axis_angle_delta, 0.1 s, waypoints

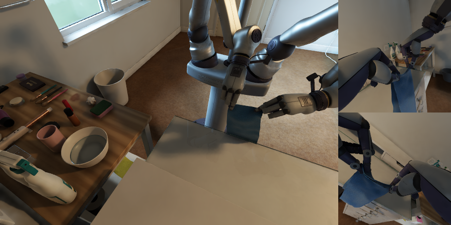R 420 126 900, 15 2 -99, 99 9 15, 0, tips 18 43 138, 23 56 138, 6 34 88, -11 28 71. L 408 227 910, 11 -66 -74, -75 44 -50, 0, tips 16 -44 138, 23 -55 138, 5 -33 82, -11 -28 70. Camera 924 191 1358, -56 -40 -73, -54 84 -5

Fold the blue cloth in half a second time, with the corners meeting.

right position: -0.5 -0.1 3.4; rotation: -0.63 -0.41 -0.66 1.9; gripper: 0.1; thumb: 0.3 3.6 -1.6; index: -0.3 -3.3 -1.9; middle: 0.0 -0.1 -0.4; ring: 0.0 -0.1 0.1
left position: -0.7 0.0 2.4; rotation: 0.06 0.97 0.24 5.3; thumb: 0.5 -3.4 -1.5; index: -0.3 3.0 -1.7; middle: 0.0 0.1 -0.3; ring: 0.0 0.0 0.1
